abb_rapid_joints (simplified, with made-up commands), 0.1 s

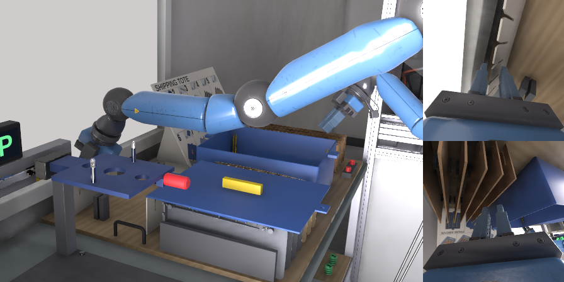R joints 6 11 111 38 -101 -53, 543 -129 149, 32 58 -75, -88 48 0, 16. L joints 33 50 40 1 -62 87, 689 612 95, 41 24 -88, -75 -46 -48, 26. Torso joints 665. Base. Camera -372 1084 549, 74 -61 -30, -63 -78 3
T_ROB_R: MoveAbsJ [6.2,11.1,111.0,38.3,-100.7,-52.6], v10, fine, tool0;
T_ROB_R: g_MoveTo 16.0;
T_ROB_L: MoveAbsJ [33.4,50.3,40.3,1.3,-62.2,87.4], v10, fine, tool0;
T_ROB_L: g_MoveTo 26.3;
Set_torso [664.8];
Set_base [0.0,0.0,0.0];

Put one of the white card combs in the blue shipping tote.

T_ROB_R: MoveAbsJ [6.2,11.0,111.1,38.3,-100.7,-52.6], v10, fine, tool0;
T_ROB_L: MoveAbsJ [33.5,47.9,44.5,1.3,-63.8,87.4], v200, fine, tool0;
Set_base [0.1,0.1,0.0];
